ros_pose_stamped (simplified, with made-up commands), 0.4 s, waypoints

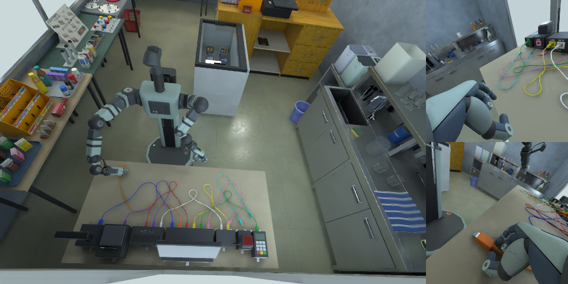R 491 -234 -3, -38 1 -92, 3 100 0, 11, tips 16 23 90, 15 56 91, 5 37 62, -8 33 56. L 454 309 133, 42 0 -91, 0 -100 0, 21, tips 14 -16 90, 13 -63 91, 5 -36 62, -8 -34 55. Base. Camera 1080 272 1336, -55 9 -83, -2 99 12
right_pose: {position: {x: 0.4915, y: -0.2341, z: -0.0030}, orientation: {x: -0.013, y: -0.981, z: -0.002, w: 0.195}}
right_gripper: {position: 0.0110}
right_thumb: {thumb_x: 0.0156, thumb_y: 0.0226, thumb_z: 0.0900}
right_index: {index_x: 0.0146, index_y: 0.0558, index_z: 0.0908}
right_middle: {middle_x: 0.0052, middle_y: 0.0366, middle_z: 0.0620}
right_ring: {ring_x: -0.0083, ring_y: 0.0334, ring_z: 0.0556}
left_pose: {position: {x: 0.4543, y: 0.3087, z: 0.1335}, orientation: {x: -0.976, y: -0.001, z: -0.217, w: 0.001}}
left_gripper: {position: 0.0213}
left_thumb: {thumb_x: 0.0137, thumb_y: -0.0159, thumb_z: 0.0904}
left_index: {index_x: 0.0135, index_y: -0.0633, index_z: 0.0914}
left_middle: {middle_x: 0.0052, middle_y: -0.0363, middle_z: 0.0619}
left_ring: {ring_x: -0.0081, ring_y: -0.0341, ring_z: 0.0552}
base: {forward: 0.0000, left: 0.0000, turn_left: 0.000}

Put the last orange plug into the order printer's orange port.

right_pose: {position: {x: 0.4915, y: -0.2341, z: -0.0070}, orientation: {x: -0.014, y: -0.980, z: -0.003, w: 0.198}}
right_gripper: {position: 0.0042}
right_thumb: {thumb_x: 0.0146, thumb_y: 0.0276, thumb_z: 0.0910}
right_index: {index_x: 0.0145, index_y: 0.0501, index_z: 0.0915}
right_middle: {middle_x: 0.0054, middle_y: 0.0367, middle_z: 0.0627}
right_ring: {ring_x: -0.0083, ring_y: 0.0333, ring_z: 0.0556}
left_pose: {position: {x: 0.4550, y: 0.3081, z: 0.1339}, orientation: {x: -0.976, y: -0.007, z: -0.218, w: 0.001}}
left_gripper: {position: 0.0211}
left_thumb: {thumb_x: 0.0137, thumb_y: -0.0157, thumb_z: 0.0904}
left_index: {index_x: 0.0135, index_y: -0.0635, index_z: 0.0914}
left_middle: {middle_x: 0.0052, middle_y: -0.0363, middle_z: 0.0614}
left_ring: {ring_x: -0.0082, ring_y: -0.0342, ring_z: 0.0545}
base: {forward: 0.0011, left: -0.0001, turn_left: 0.000}
